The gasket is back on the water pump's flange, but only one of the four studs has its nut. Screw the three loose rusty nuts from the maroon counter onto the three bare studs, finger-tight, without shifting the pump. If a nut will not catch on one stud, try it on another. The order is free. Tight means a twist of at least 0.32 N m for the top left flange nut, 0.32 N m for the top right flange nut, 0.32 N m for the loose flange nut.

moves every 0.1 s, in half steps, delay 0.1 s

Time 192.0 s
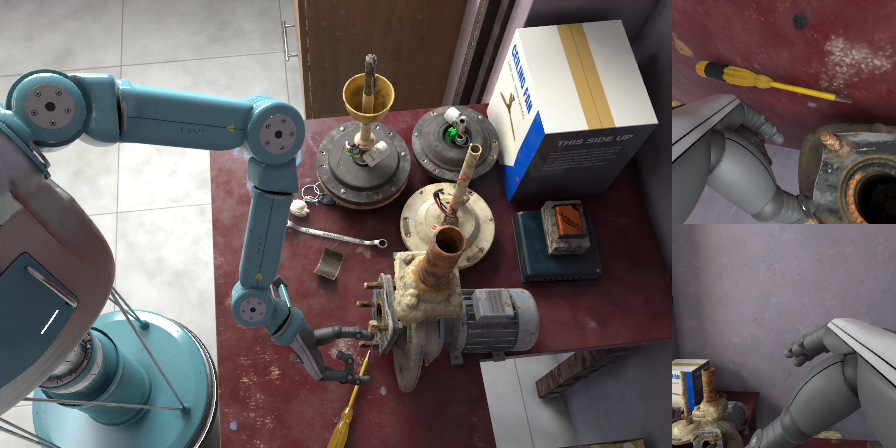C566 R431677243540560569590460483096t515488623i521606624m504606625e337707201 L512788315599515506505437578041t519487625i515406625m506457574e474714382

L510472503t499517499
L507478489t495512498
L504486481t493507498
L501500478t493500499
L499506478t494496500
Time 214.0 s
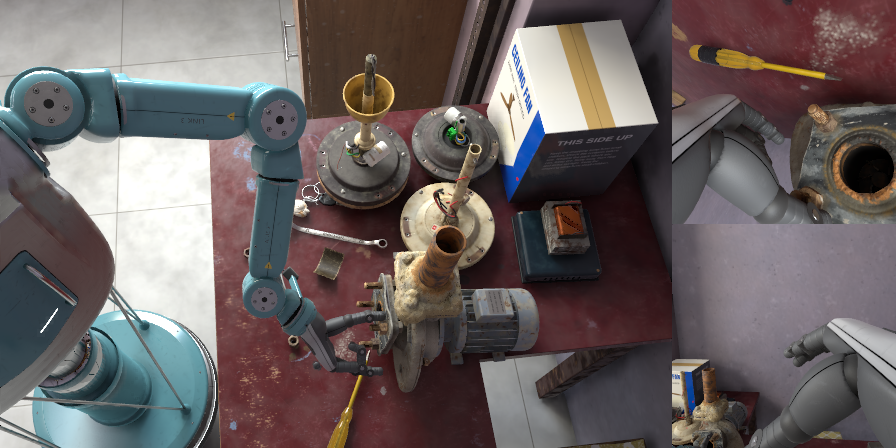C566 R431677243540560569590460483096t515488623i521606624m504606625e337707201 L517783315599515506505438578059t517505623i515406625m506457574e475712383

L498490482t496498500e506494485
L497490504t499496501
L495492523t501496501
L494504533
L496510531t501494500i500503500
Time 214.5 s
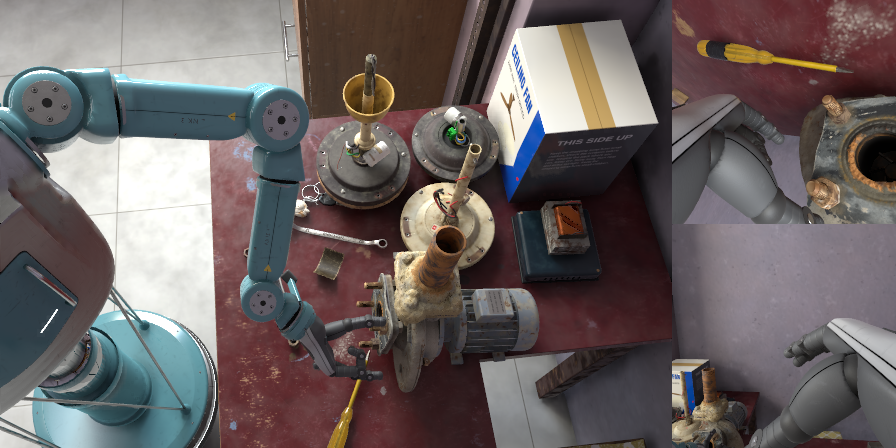C566 R431677243540560569590460483096t515488623i521606624m504606625e337707201 L516781315599515506505438578056t514502624i515406625m506457574e475710385

L499502522t501496501
L500490518t500499500i500501500
L500486518t500496500i500504500
L502488518t500495500i500504500
L501490512t500496500i500504500
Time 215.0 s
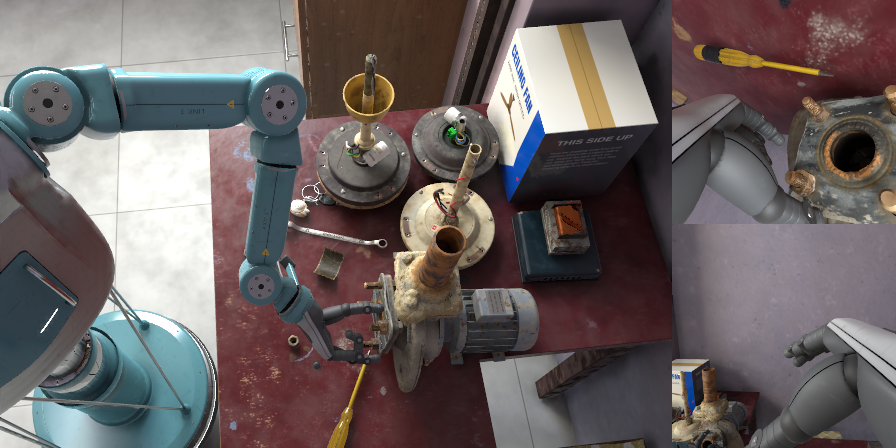C566 R431677243540560569590460483096t515488623i521606624m504606625e337707201 L515780321599515506505438578049t515497625i515410626m506457574e474708390

L501492508488498499500t500494500i500504500
L500496504455492497500t500497500i500504500
L500500502429488496500t500493500i500508500
L500502502421488495500t500492500i500505500e481534508
L500500500431492496500t500497500i500505500
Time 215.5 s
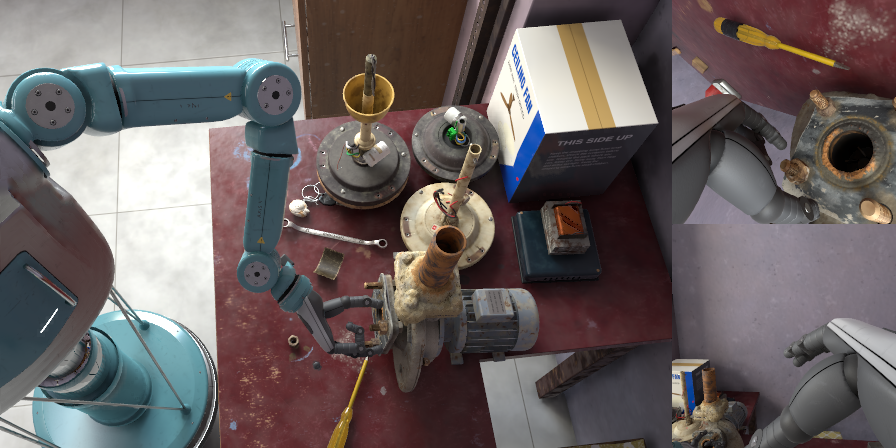C566 R431677243540560569590460483096t515488623i521606624m504606625e337707201 L516778323599515507498469595037t515490625i515418626m506457574e470712394

L498500496462496499500t500498500i500504500
Lt500498500
L500500500
Li500504500
Li500501500
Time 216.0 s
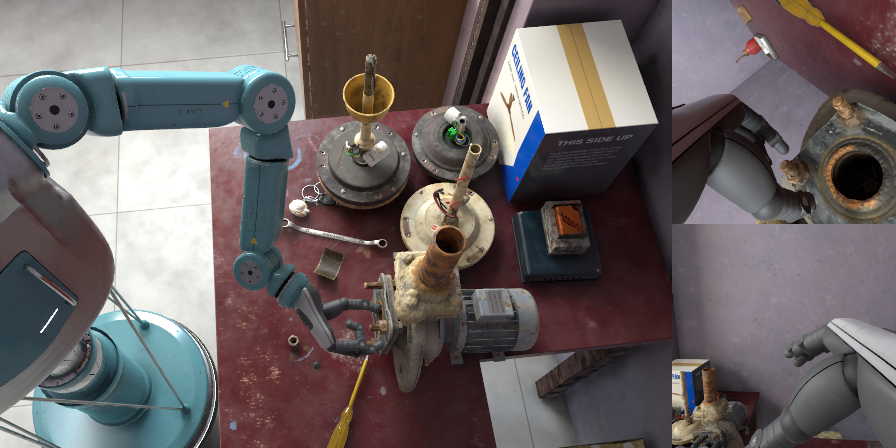C566 R431677243540560569590460483096t515488623i521606624m504606625e337707201 L516778322599516506495493600030t515485625i515423626m506457574e469715394

L500500500496500498500i500502500
L500500500463494496500t500495500i500506500
L502500502427488497500i500506500
L502502500435492498500t500495500i500506500
L506502499470496498500t500495500
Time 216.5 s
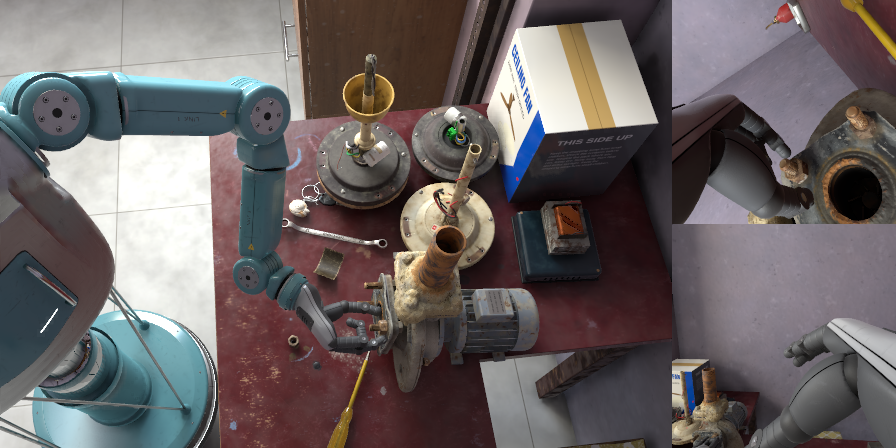C566 R431677243540560569590460483096t515488623i521606624m504606625e337707201 L516779323599516506490530595022t515480625i515429626m506457574e466722391

Lt500495500
Lt500498499i500503499
Lt501495499i501507499m500500498
Lt500496500i500504500m500499500
Lt500491500i500503500
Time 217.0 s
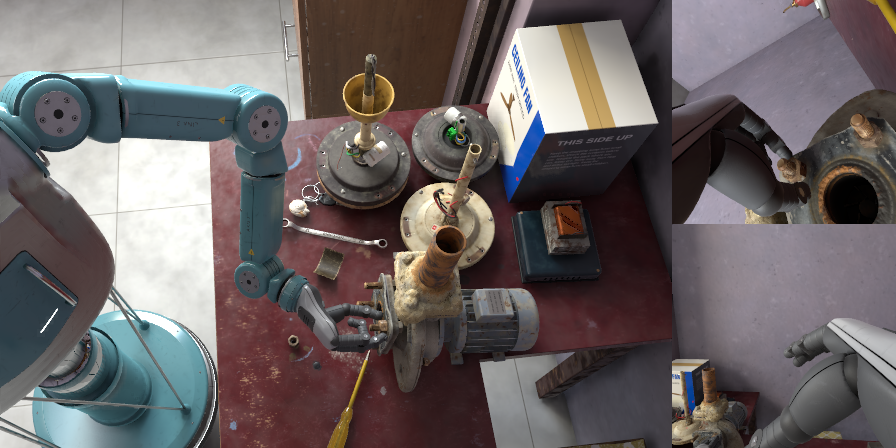C566 R431677243540560569590460483096t515488623i521606624m504606625e337707201 L517779323599515506489533594013t515474624i516435625m506457573e466723390

Lt500492500i500503500m500500501
Lt500496500i500504500m500500501
Lt500501500i499500500
Lt500497499i500504499m500500499
Lt501494498i501506498m500500497
L502500502504502500500
L502500500536506502500t501493498i501506498m500500497
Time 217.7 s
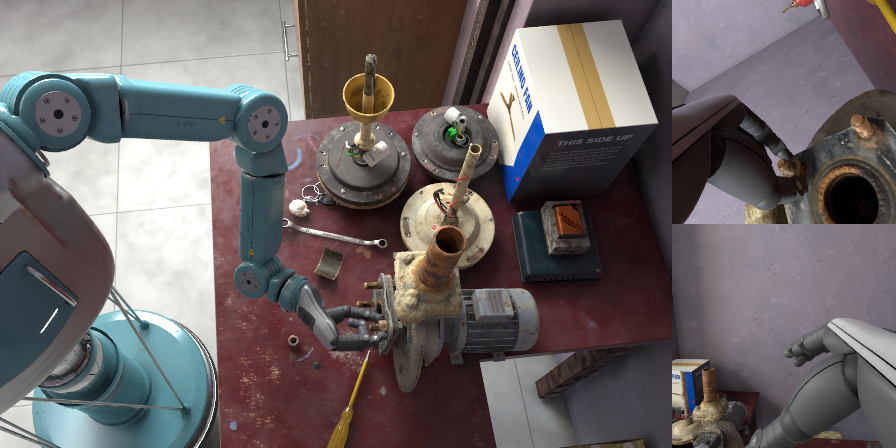C566 R431677243540560569590460483096t515488623i521606624m504606625e337707201 L517779323599515506489532594008t515469624i516437625m506456572e466722391

L502500500577510505500t500494499m500500497e525446521
L500500500601514506500m500500497
L500500500608516507500m500500497
L500500500608516507500
L500500500608518507500m500500497e534456462
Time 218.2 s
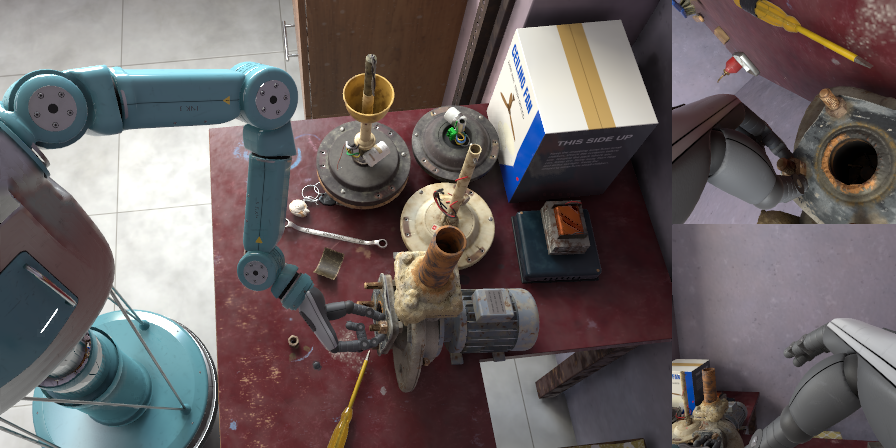C566 R431677243540560569590460483096t515488623i521606624m504606625e337707201 L517779323599515507500457590007t516468624i516436625m506456568e473709393

L500502500608518507500
L500502500608516507500
L500500502608514507500m500499498
L500500502609514505500
L500502502609514505500e508496382
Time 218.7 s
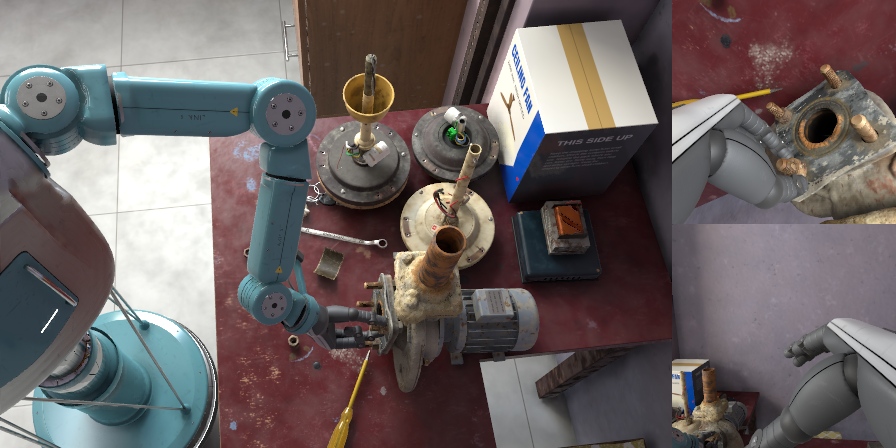C566 R431677243540560569590460483096t515488623i521606624m504606625e337707201 L517779323599515505514402514008t515469624i515436625m506456565e480703372

L500500502608514507500
L500500500608514507500
L500500500605514506500t500495499i501505499
L498500500571510504500t500498500i500502500
L498500500529504503500t500501500i500499500
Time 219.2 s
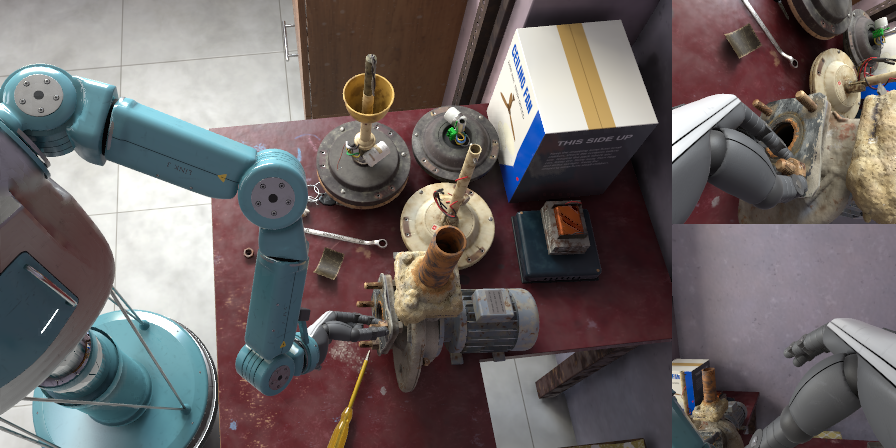C566 R431677243540560569590460483096t515488623i521606624m504606625e338707201 L517779322599514506514435426008t515469624i516436625m506455564e476707345

Li500499500
Lt500502500i500498500
Lt500502500i500498500
Lt500505500i500496500m500500501
R500500500 Lt500506500m500501505
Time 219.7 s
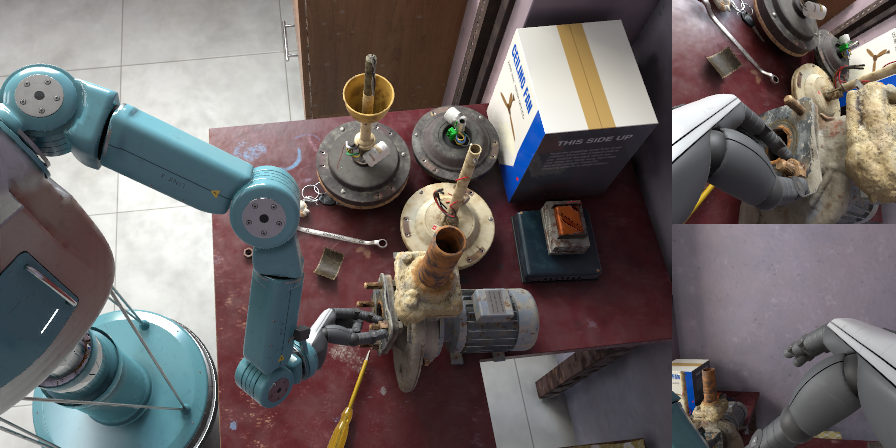C566 R431677243540560569590460483096t515488623i521606624m504606625e337708201 L517779323599515506514439422012t515472625i515434625m506455564e476707345

Li500497500m500500506
Lm500500506
Lm500500505
L498500500m500501504
L494498501498500500500
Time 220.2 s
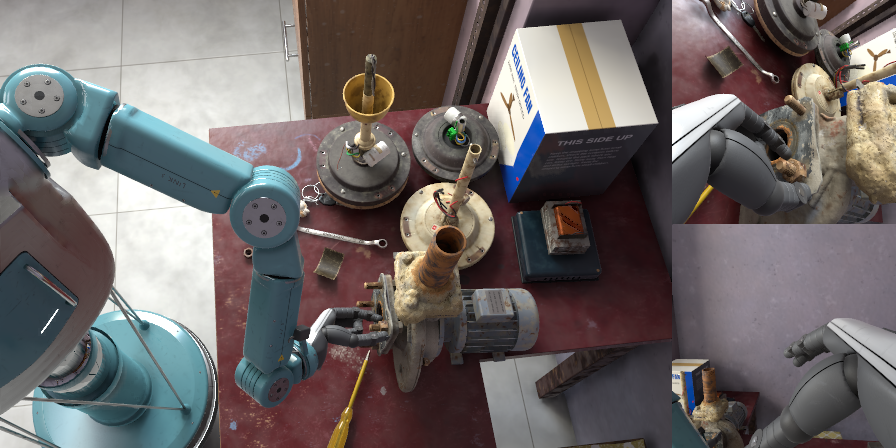C566 R431677243540560569590460483096t515488623i521606624m504606625e337708201 L517779323599515506514439422019t515477625i515430625m506456572e476707345

L494498501466494498500
L496500500423488495500m500500501
L500500500399486494500
L500500500393484495500
L500500500393484495500
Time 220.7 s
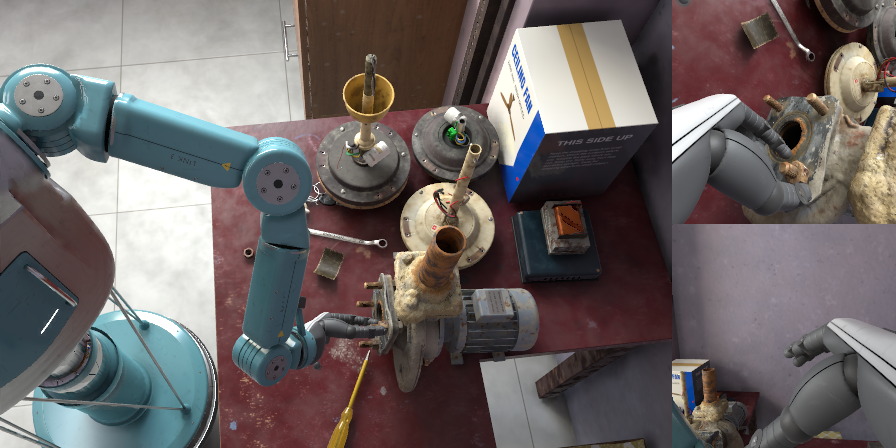C566 R431677243540560569590460483096t515488623i521606624m504606625e337708201 L516778323599514506516406468019t515477625i515430625m506457574e480703364

L500500500393484495500e493498610
L500500500392486493500
L500500500392486493500
L500502500393486495500
L500500500393486495500e469532558
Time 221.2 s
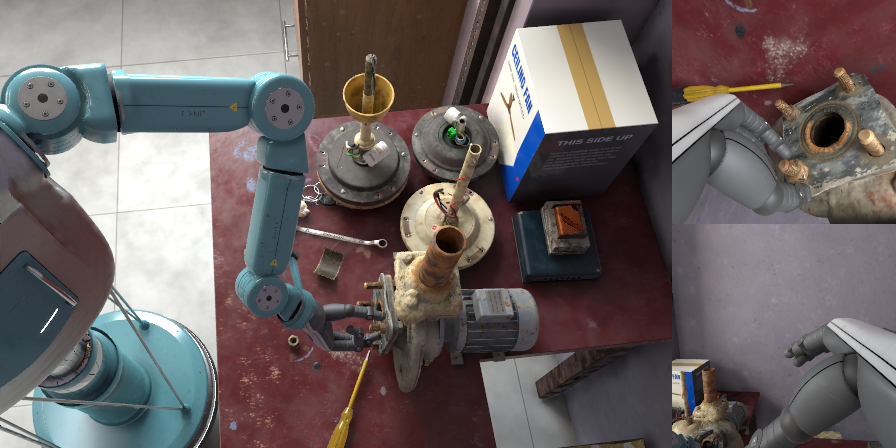C566 R431677243540560569590460483096t515488623i521606624m504606625e337707201 L516778323599515507507423563019t515477625i515430625m506457574e475706389

L500502500394486492500
L498502500396486492500
L496502500427492497500
L498502498470498498500
L500500498494500499500
